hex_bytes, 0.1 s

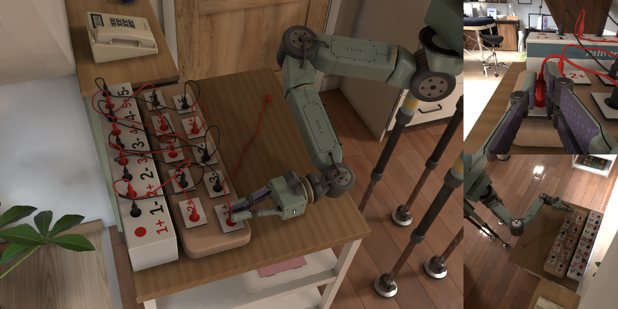R 44 845 578, -94 8 -33, -33 -3 94, 10. Base. Camera 920, 3 75 66, 100 -4 0

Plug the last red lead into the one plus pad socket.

7E57FE8018007EB7FCFFF800800800
